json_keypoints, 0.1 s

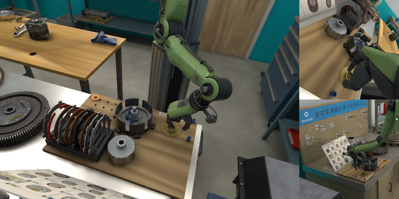R 359 -330 90, 2 20 -98, -73 -66 -15, 15, tips 15 26 124, 15 68 126, 6 43 74, -10 41 66. Base. Camera 676 -682 617, -62 42 -66, 51 86 7
{"arm": {"points": [356.8, -355.0, 207.6, 371.9, -318.9, 92.9, 346.5, -341.9, 87.6], "thumb": [15.0, 26.1, 124.2], "index": [15.0, 68.4, 125.7], "middle": [6.1, 43.1, 73.7], "ring": [-10.1, 40.5, 65.7]}, "base": [0.0, 0.0, 0.000]}

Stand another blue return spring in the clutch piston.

{"arm": {"points": [357.0, -354.8, 207.8, 371.9, -319.0, 92.9, 346.4, -342.1, 87.7], "thumb": [15.2, 25.5, 124.2], "index": [14.8, 67.9, 125.6], "middle": [6.1, 43.3, 74.0], "ring": [-10.1, 39.8, 65.3]}, "base": [0.0, 0.0, 0.076]}
